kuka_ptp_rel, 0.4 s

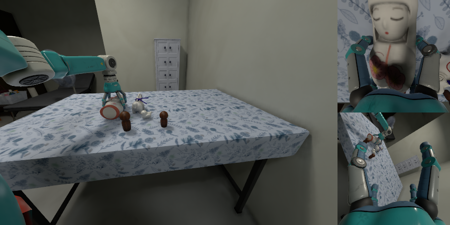R joints 31 42 -16 131 94 -45 54, 391 -73 324, 20 98 -7, 95 -18 25, 126, tips 0 -73 123, 72 0 123, 0 72 123, -72 0 123. L joints 32 64 -12 55 -118 89 -16, 457 657 41, 4 2 -100, 100 1 4, 109, tips 0 58 125, 57 0 124, 0 -64 124, -70 0 124. Torso joints 364. Camera 152 56 269, 72 55 -42, 60 -80 0

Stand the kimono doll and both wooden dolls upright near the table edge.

R: PTP_REL {A1 -0.06, A2 -0.06, A3 -0.08, A4 -0.10, A5 0.01, A6 0.01, A7 -0.17}
L: PTP_REL {A1 1.09, A2 2.30, A3 1.79, A4 2.82, A5 0.65, A6 4.58, A7 1.14}
L: GRIP(93.7)
L: SET_index({index_x -1.0, index_y 1.0, index_z 0.0})
L: SET_middle({middle_x 1.0, middle_y -0.3, middle_z -0.1})
